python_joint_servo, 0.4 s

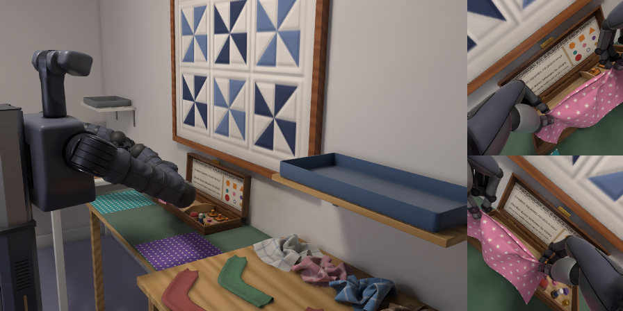R joints 59 8 -74 106 10 -96 77, 527 76 163, 25 7 -96, 97 2 26, 0, tips 19 53 123, 24 66 125, 5 54 125, -10 43 56, -22 42 51. L joints 91 68 -105 113 52 -30 48, 567 243 168, 21 -19 -96, -91 32 -26, 0, tips 16 -40 126, 18 -53 126, 6 -45 63, -10 -43 56, -22 -42 51. Torso joints 631. Base. Camera -485 -1408 705, 66 71 -23, 74 -68 1
right.servo_j([1.023, 0.143, -1.290, 1.852, 0.172, -1.681, 1.350])
right.gripper.move(0.000)
right.move_thumb(0.019, 0.053, 0.123)
right.move_index(0.024, 0.066, 0.125)
right.move_middle(0.005, 0.054, 0.125)
right.move_ring(-0.010, 0.043, 0.056)
right.move_little(-0.022, 0.042, 0.051)
left.servo_j([1.580, 1.192, -1.838, 1.966, 0.912, -0.516, 0.843])
left.gripper.move(0.000)
left.move_thumb(0.016, -0.040, 0.126)
left.move_index(0.018, -0.053, 0.126)
left.move_middle(0.006, -0.045, 0.063)
left.move_ring(-0.010, -0.043, 0.056)
left.move_little(-0.022, -0.042, 0.051)
torso.move(0.631)
base.move(0.000, 0.000, 0.000)

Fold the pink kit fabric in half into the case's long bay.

right.servo_j([1.060, 0.116, -1.311, 1.701, 0.123, -1.533, 1.344])
right.move_thumb(0.018, 0.065, 0.117)
right.move_index(0.023, 0.061, 0.123)
right.move_middle(0.005, 0.046, 0.121)
right.move_little(-0.021, 0.042, 0.051)
left.servo_j([1.546, 1.136, -1.820, 1.810, 0.906, -0.392, 0.808])
left.gripper.move(0.001)
left.move_thumb(0.017, -0.059, 0.119)
left.move_index(0.020, -0.034, 0.118)
left.move_little(-0.021, -0.041, 0.051)
torso.move(0.630)
